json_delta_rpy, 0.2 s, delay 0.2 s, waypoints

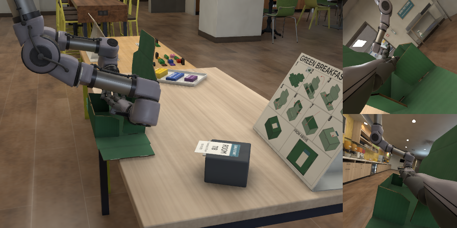R 317 -102 841, -40 48 -78, 19 87 45, 30, tips 56 104 74, 30 143 97, 5 153 102, -20 145 97, -44 122 85. L 361 117 819, 14 -35 -93, 11 94 -33, 29, tips 53 -105 75, 30 -144 97, 5 -154 101, -20 -145 98, -44 -122 85. Base. Camera 157 -1343 1345, 26 90 -35, 96 -28 1

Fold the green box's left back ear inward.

{"right": {"position": {"x": -18.7, "y": 1.0, "z": -9.7}, "rotation": {"roll": 0.0, "pitch": 0.8, "yaw": -0.4}, "thumb": {"thumb_x": 0.2, "thumb_y": -0.5, "thumb_z": 0.0}, "index": {"index_x": -0.2, "index_y": 0.1, "index_z": -0.1}, "middle": {"middle_x": 0.0, "middle_y": -0.2, "middle_z": 0.1}, "ring": {"ring_x": 0.1, "ring_y": -0.1, "ring_z": -0.2}, "little": {"little_x": 0.0, "little_y": -0.1, "little_z": 1.4}}, "left": {"position": {"x": -5.0, "y": 1.0, "z": -4.8}, "rotation": {"roll": 0.0, "pitch": -0.8, "yaw": -0.1}, "grip": 0.33, "thumb": {"thumb_x": 6.0, "thumb_y": 2.1, "thumb_z": 0.3}, "index": {"index_x": 0.2, "index_y": 1.2, "index_z": 0.3}, "middle": {"middle_x": 0.0, "middle_y": 0.4, "middle_z": 0.1}, "ring": {"ring_x": -0.2, "ring_y": 0.0, "ring_z": -0.4}, "little": {"little_x": 0.2, "little_y": 0.6, "little_z": 0.7}}, "base": {"forward": 0.2, "left": 0.2, "turn_left": 0.0}}
